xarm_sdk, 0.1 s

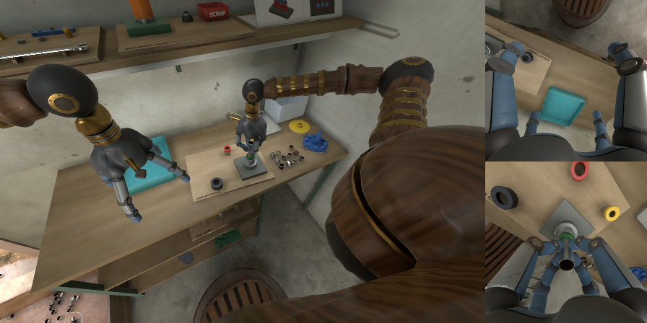R 595 -334 163, 0 0 -100, -16 -99 0, 20, tips 0 -18 179, 19 0 179, 0 21 178, -20 0 178. L 483 79 327, 2 -6 -100, -91 42 -4, 195, tips 0 110 179, 110 0 179, 0 -110 179, -110 0 179. Camera 105 -37 757, 56 -29 -77, -46 -89 0
right.set_servo_cartesian([595.2, -334.1, 163.1, -179.9, -0.1, -9.0])
right.set_gripper_position(86)
right.move_thumb(0.0, -18.3, 178.5)
right.move_index(19.3, 0.0, 178.8)
right.move_middle(0.1, 21.1, 178.4)
right.move_ring(-20.3, 0.3, 178.3)
left.set_servo_cartesian([482.8, 79.1, 327.2, -177.6, -2.6, -115.0])
left.set_gripper_position(850)
left.move_thumb(0.0, 109.8, 178.8)
left.move_index(109.9, 0.0, 178.8)
left.move_middle(0.0, -109.9, 178.8)
left.move_ring(-109.9, 0.0, 178.8)

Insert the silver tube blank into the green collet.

right.set_servo_cartesian([595.4, -334.7, 158.0, -179.9, -0.2, -9.0])
right.set_gripper_position(23)
right.move_thumb(0.0, 0.6, 167.5)
right.move_index(-8.5, 0.0, 161.0)
right.move_middle(-0.6, -5.6, 161.6)
right.move_ring(5.7, -0.7, 162.2)
left.set_servo_cartesian([483.0, 79.1, 327.1, -177.5, -2.6, -115.0])
